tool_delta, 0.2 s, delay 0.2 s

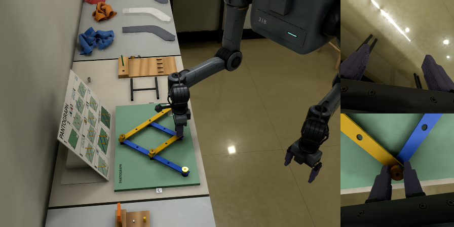R 33 1159 1153, 0 100 0, -15 0 99, 25. L 474 1092 882, 0 100 0, 65 0 -76, 94. Base. Camera 1220, 0 67 74, 100 0 0

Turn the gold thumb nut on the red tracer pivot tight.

R499501500500501597476 L500500500 B500500500
